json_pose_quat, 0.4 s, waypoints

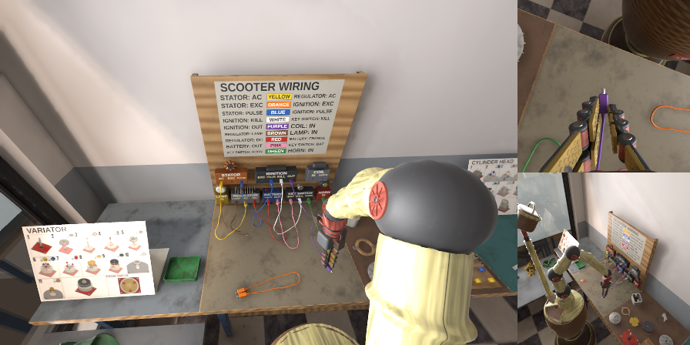R 342 -191 90, -16 -3 -99, -20 98 0, 11. Base. Camera 56 167 864, 73 -21 -65, -27 -96 0
{"arm": {"position": [0.342, -0.191, 0.090], "rotation": [0.083, 0.098, -0.992, 0.006], "gripper": 0.011}, "base": [0.000, 0.000, 0.000]}

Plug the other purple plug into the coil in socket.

{"arm": {"position": [0.366, -0.197, 0.124], "rotation": [0.086, 0.231, -0.969, 0.016], "gripper": 0.000}}
